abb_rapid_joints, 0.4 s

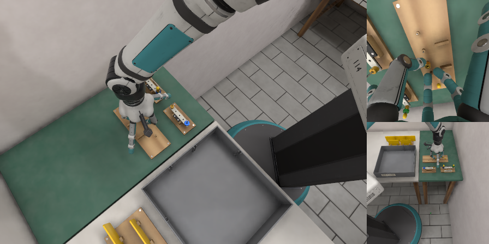R joints 3 65 77 0 38 26, 676 -33 825, -1 0 -100, 87 -49 0, 22, tips 0 -19 147, 113 -36 129, 12 15 147, -11 16 147, -113 -37 129. Torso joints 790. Camera 560 228 1458, -3 -37 -93, -100 -1 4
MoveAbsJ [3.1,64.8,77.0,-0.3,38.4,26.2], vmax, fine, tool0;
g_MoveTo 22.5;
Set_thumb [0.0,-19.1,146.7];
Set_index [112.5,-36.4,129.4];
Set_middle [11.8,15.4,146.7];
Set_ring [-11.2,15.7,146.5];
Set_little [-112.8,-36.6,129.1];
Set_torso [790.2];

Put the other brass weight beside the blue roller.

MoveAbsJ [3.1,65.6,76.6,-0.3,38.0,26.2], vmax, fine, tool0;
g_MoveTo 22.4;
Set_thumb [0.0,-18.3,146.7];
Set_index [113.4,-36.8,128.7];
Set_middle [11.3,15.0,146.3];
Set_ring [-11.2,15.8,146.5];
Set_little [-113.0,-36.7,128.9];
